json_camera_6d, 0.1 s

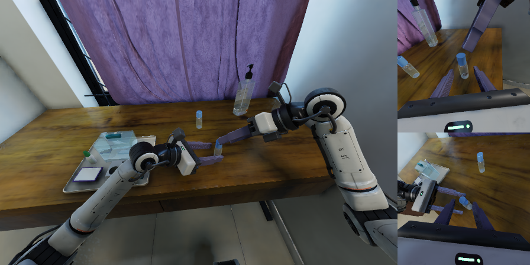R 101 26 464, -63 33 70, 74 -2 68, 53. L 57 74 506, 76 5 65, 51 58 -64, 62. Base. Head -6 42. Camera 441, 0 -74 -67
{"right": {"position": [0.101, 0.026, 0.464], "rotation": [-0.239, -0.942, 0.234, 0.735, -0.018, 0.678], "gripper": 0.053}, "left": {"position": [0.057, 0.074, 0.506], "rotation": [0.406, -0.816, -0.411, 0.511, 0.576, -0.638], "gripper": 0.062}, "base": [0.000, 0.000, 0.000], "head": [-0.105, 0.732]}

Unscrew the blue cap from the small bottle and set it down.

{"right": {"position": [0.096, 0.021, 0.463], "rotation": [-0.049, -0.879, 0.474, 0.839, 0.221, 0.497], "gripper": 0.053}, "left": {"position": [0.072, 0.078, 0.522], "rotation": [0.405, -0.816, -0.413, 0.513, 0.576, -0.636], "gripper": 0.062}, "base": [0.000, 0.000, 0.000], "head": [-0.106, 0.732]}
